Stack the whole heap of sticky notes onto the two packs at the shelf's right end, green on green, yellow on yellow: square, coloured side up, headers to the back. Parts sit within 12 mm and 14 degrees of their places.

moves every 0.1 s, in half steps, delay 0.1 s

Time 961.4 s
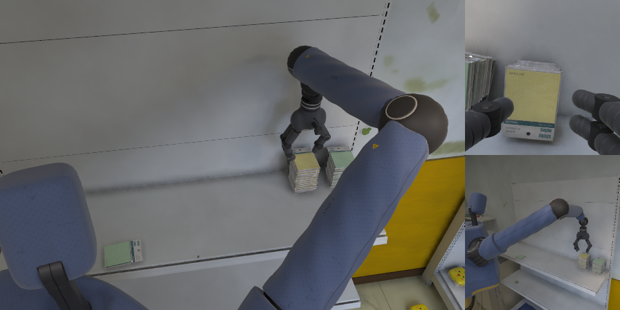C543 R560729502500600500402500479063t500457676i515542678m485542678e583619395

R412496457498472500500e488482497
R404498454498470502500e490486499
R399504449500470502500e492492501
R397508447500468500500e487492505
R393510445500468500500e483494510
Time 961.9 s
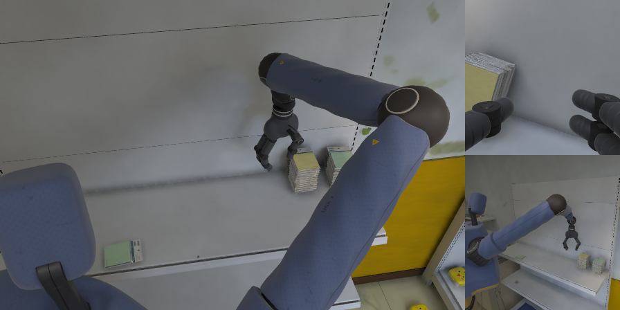C543 R537729491501600501411501455063t500457676i515542678m485542678e581614393

R389510444498468502500e480494514
R385514444498466502500e476496518
R385516444500466502500e472498521
R383518442500466502500
R384518440498466502500
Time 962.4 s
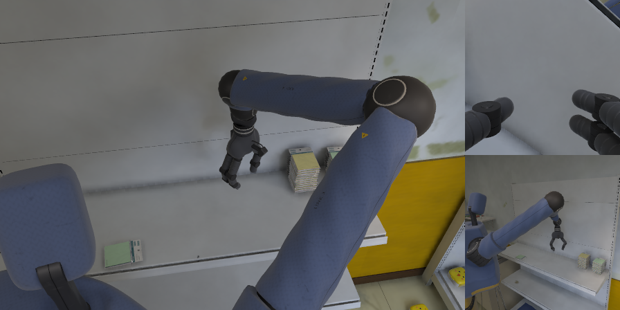C543 R508733477501600501429501430063t500457676i515542678m485542678e574610396

R383520442498466502500
R383520444500466500500e450498535
R383520442500466500500e442496536
R384520440500466502500e440500536
R385520442500466502500e438504538
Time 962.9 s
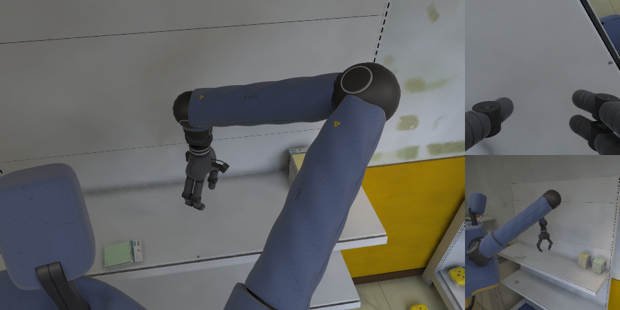C543 R477739462501600501454502411063t500457676i515542678m485542678e560609405

R387520442500466502500e432506539
R387520444498466502500e427508541
R389520444498468502500e424508538
R391520447500468502500
R395518447500468502500
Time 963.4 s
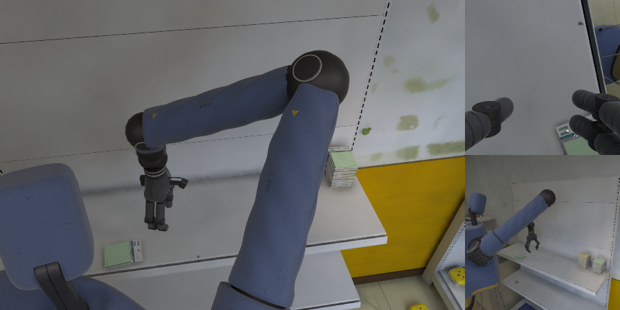C543 R447745447501600501484501401063t500457676i515542678m485542678e539609415

R401518450500468500500
R402516452500470500500e417506524
R410514455500472502500e422506518
R420512458500474502500
R433510465500478502500
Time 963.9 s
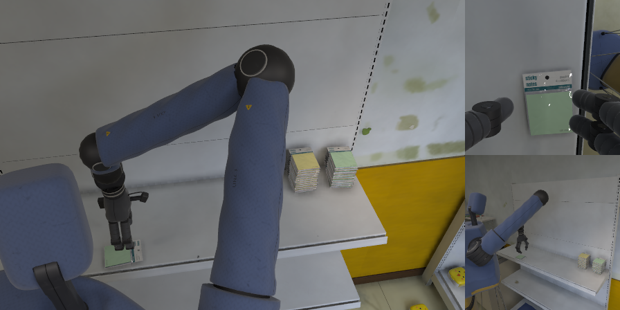C543 R421749434500600502512501401063t500457676i515542678m485542678e515610422

R448508475500482502500
R471502485
R491500493
R498498498500500500500
R500498498
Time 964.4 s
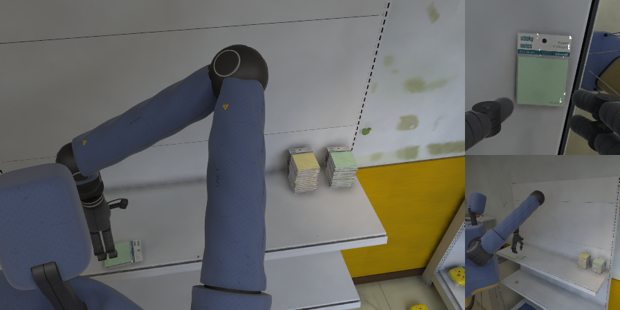C543 R410751429500600501525502403063t500457676i515542678m485542678e505611424

R498500498
R498510498
R496520498
R496530500
R496536500
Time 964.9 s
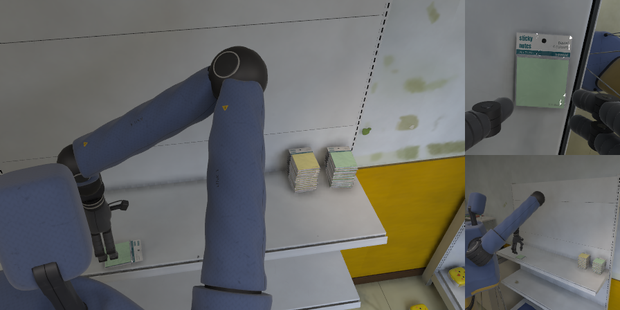C543 R410754429500600501525501403063t500457676i515542678m485542678e504612425

R498536498498500500500e493522513
R498532498
R498524498
R498520496
R498516496
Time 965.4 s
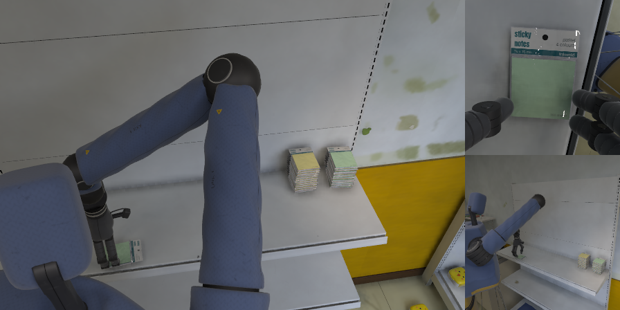C543 R409763429500600500525500403063t500457676i515542678m485542678e502618429

R498512498
hold
R500502498
hold
hold
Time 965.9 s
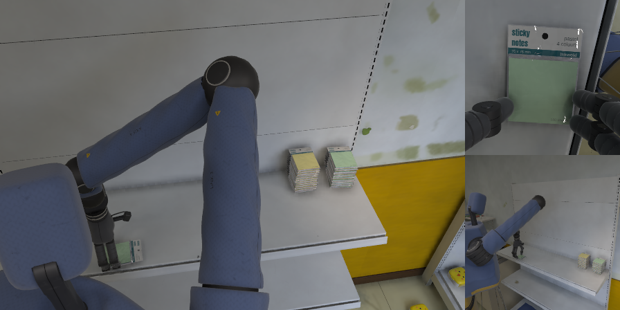C543 R409766429500600501525501403063t500457676i515542678m485542678e501620430

R498500498t500504500
Rt500512500
R498502498
Rt500499500i500499500m500499500
Rt500502500i500494500m500493500
Rt500504499i500492499m500492499
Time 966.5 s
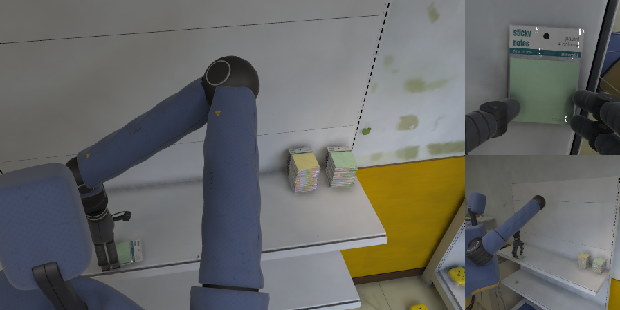C543 R409765429500600501525501403056t500464676i515543678m485543678e501620430

Rt500506499i500492499m500492499
hold
Rt500508499i500494500m500494500
Rt500508498
R500502498t500509498i500494499m500494499
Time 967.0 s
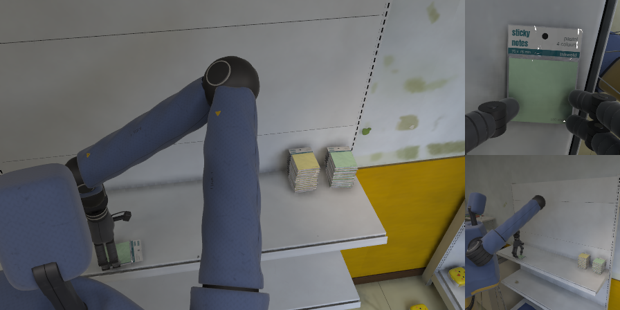C543 R409765429500600500525500403052t500463676i515538678m485538678e501620430

hold
R498498498
R498492498
R498486498
R500478498
R502472498
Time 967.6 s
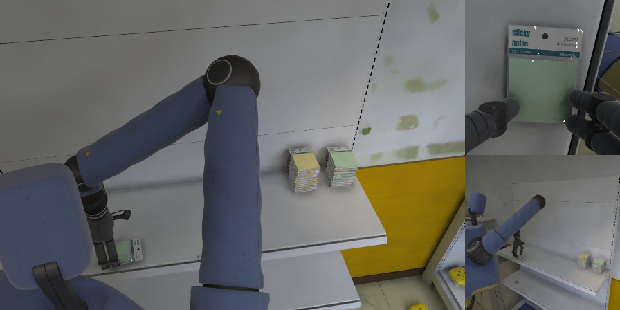C543 R409763429500600500525500403052t500463676i515538678m485538678e501619429

R520468502500496500500
R543468508500490500500
R565468517500486500500e569470477
R578470520500484500500e577470472
R590472521500482500500e588474469
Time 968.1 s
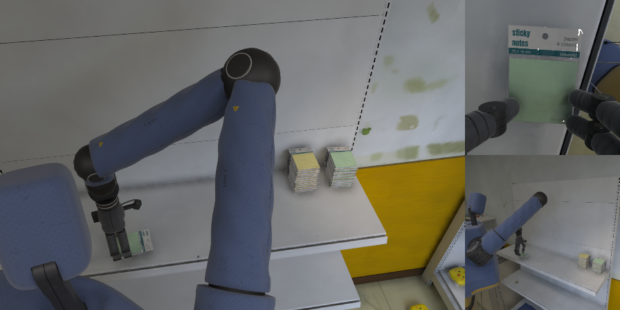C543 R420756432499600501533501405052t500463676i515538678m485538678e511613425

R598472522500480500500e594476463
R604472525500480500500
R608472527500480498500
R610474529500478498500
R612474530498478498500e590482449
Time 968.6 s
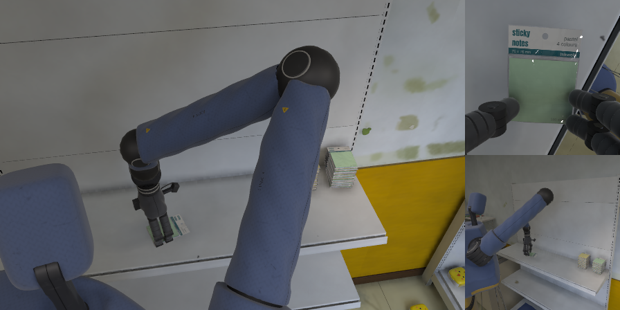C543 R448749439499600501550501413052t500463676i515538678m485538678e537606415

R614474530498478498500e586482445
R615474532500478498500e584484442
R617476532500478498500e583490440
R619476532500478498500e577492440
R619476532500478498500e570492441
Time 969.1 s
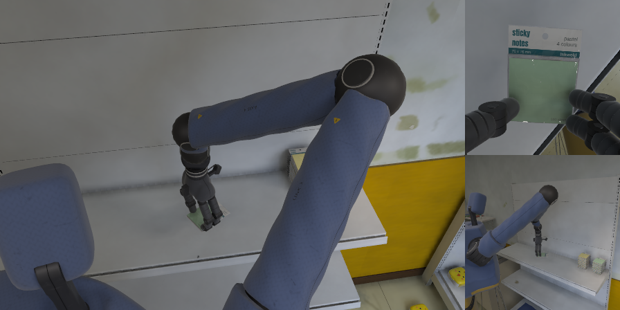C543 R481743447499600500567501425052t500463676i515538678m485538678e561602399

R619476534500478498500e564494442
R619476534500478498500e558496446
R619476534500478498500e557504450
R619478534500478498500e571528457
R619480536502478498500e578550466
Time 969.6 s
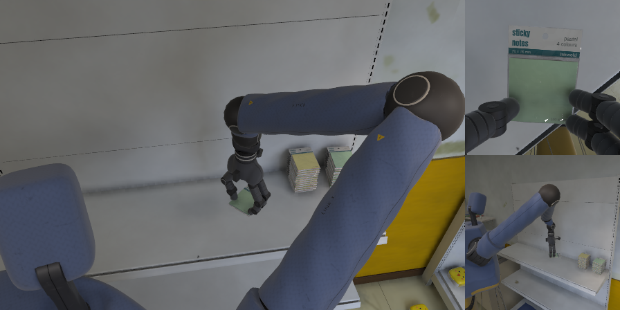C543 R514737456498600500581501441052t500463676i515538678m485538678e578601383

R621482537502478496500e570548469
R619482536500478496500e549534473
R615482536500478496500e546540479
R611484538500478498500e536532484
R611488540500478498500
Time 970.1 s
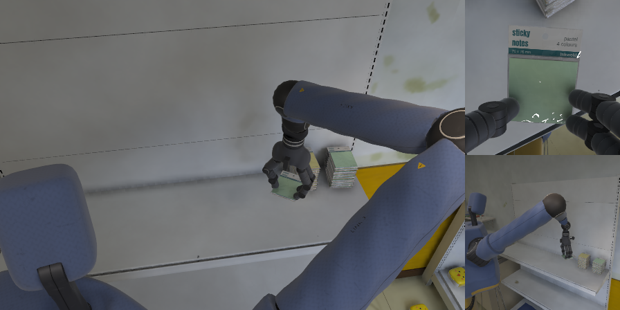C543 R547733466499600500591501459052t500463676i515538678m485538678e595612373

R608488541500478496500
R606490545500480496500
R602492549502480498500
R595496554502478498500
R587500557502478496500e496532538
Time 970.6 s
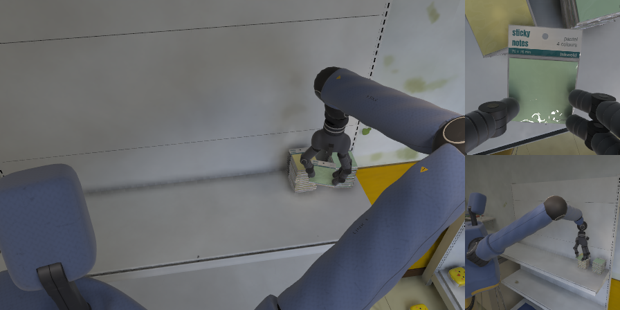C543 R577731478498600500598502478052t500463676i515538678m485538678e598615372

R572504566502480496500e489538553
R559510572500480496500
R545512575500482496500
R535514574502484496500
R526514563502486498500
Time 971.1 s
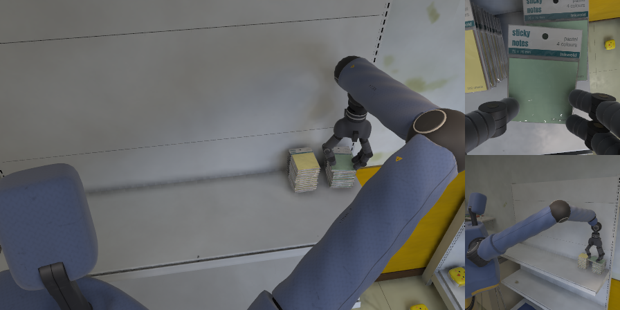C543 R595734496499600499600501496052t500463676i515538678m485538678e593621385

R519512550502488498500
R507512529
R499510510
R496508500
R494506497
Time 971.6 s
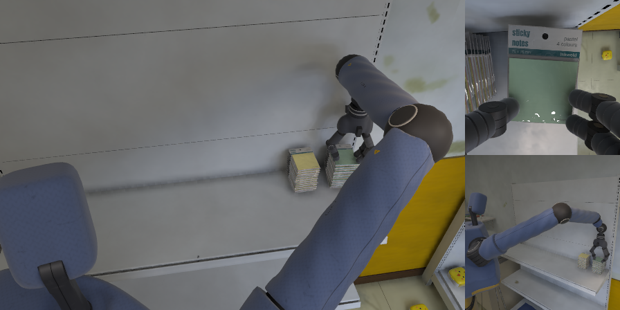C543 R600738505500600500600500503052t500463676i515538678m485538678e587626395

hold
hold
hold
R496500500t500507498i500495499m500495499
R496498500t500496500i500504500m500504500
R496494498t500484501i500514501m500514501
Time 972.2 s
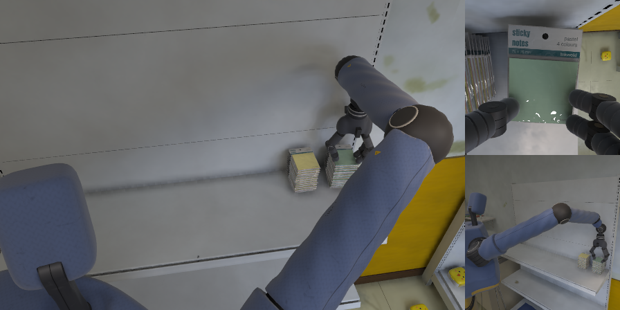C543 R599739505500600500600500503052t500463676i515538677m485538678e587626395

R496488498t500480501i500517501m500517501
R496480498t500481500i500514500m500514500
R494474497t500492499m500506499
R494468497t500498500i500502500
R492462495t500501500m500501500
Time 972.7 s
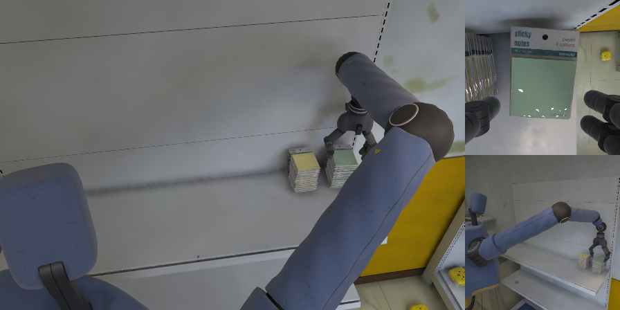C543 R599735505500600500600500503091t500442677i515555678m485555678e587624395

R475462485
R455466469
R434470455
R421470446
R410474438
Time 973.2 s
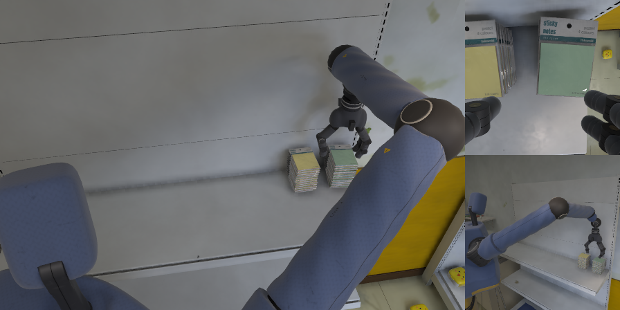C543 R589727498500600501600500503090t500443677i515555678m485556678e588618388

R402476436
R396480433
R395482431e507480471
R393484429
R393484429
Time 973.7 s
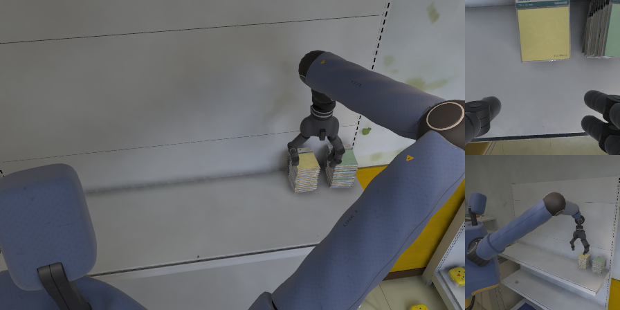C543 R563722481501600501600499503090t500443677i515555678m485556678e592611377

R397486431
R400486433
R406490438
R415492445e494490497
R427492452
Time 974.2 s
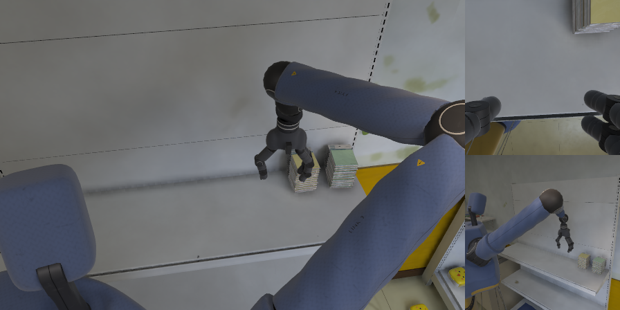C543 R538719464501600501600499503090t500443677i515555678m485556678e593607372

R442492462
R466496478
R487498493
hold
R496498500
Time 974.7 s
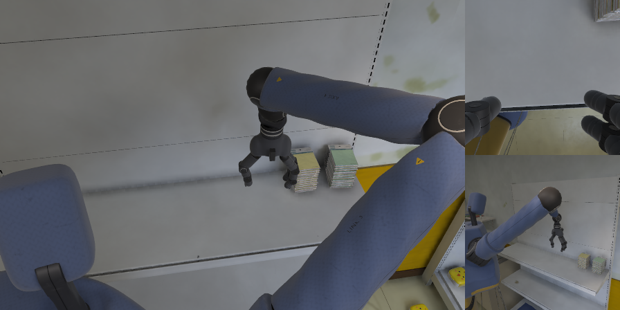C543 R528718458500600500600500503090t500443677i515555678m485556678e591604371

hold
hold
R494496497
R494496497
hold
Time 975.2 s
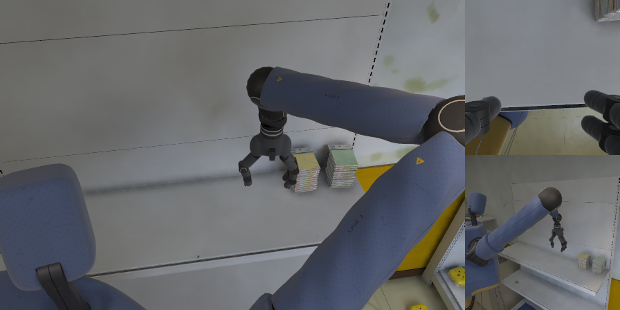C543 R528718458500600500600500503090t500443677i515555678m485556678e591604371

hold
hold
hold
hold
hold
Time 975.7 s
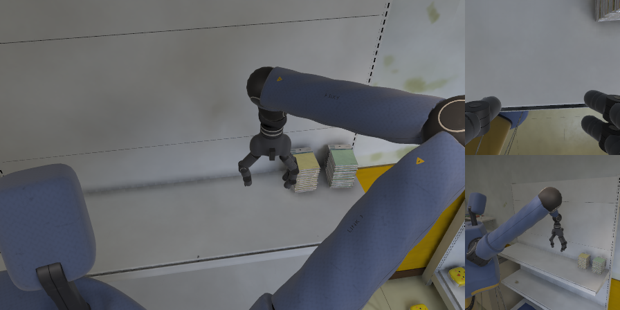C543 R528718458500600500600500503090t500443677i515555678m485556678e591604371

hold
hold
hold
hold
hold
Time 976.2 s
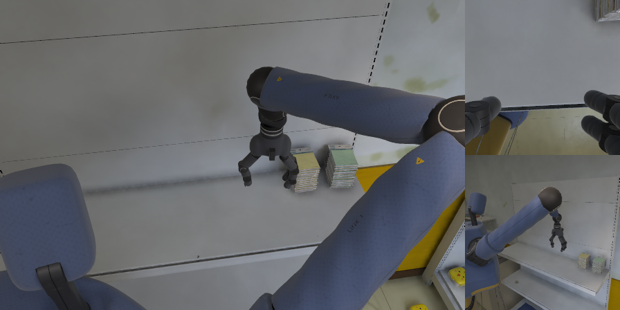C543 R528718458500600500600500503090t500443677i515555678m485556678e591604371

done
